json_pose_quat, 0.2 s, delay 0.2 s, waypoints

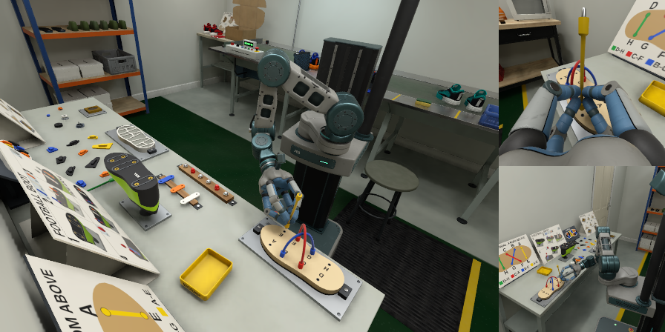R 526 119 91, 60 74 -31, 41 -61 -67, 11, tips 0 -15 156, 14 0 156, 0 15 157, -15 0 157. Base. Camera 1034 288 609, -70 -43 -57, -56 82 7
{"arm": {"position": [0.526, 0.119, 0.091], "rotation": [0.437, -0.807, -0.040, -0.395], "gripper": 0.011, "thumb": [0.000, -0.015, 0.156], "index": [0.014, 0.000, 0.156], "middle": [0.000, 0.015, 0.157], "ring": [-0.015, 0.000, 0.157]}, "base": [0.000, 0.000, 0.000]}

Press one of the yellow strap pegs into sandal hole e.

{"arm": {"rotation": [0.438, -0.808, -0.038, -0.392], "gripper": 0.000, "thumb": [0.000, -0.013, 0.155], "index": [0.012, 0.000, 0.155], "middle": [0.000, 0.011, 0.155], "ring": [-0.012, 0.000, 0.155]}}
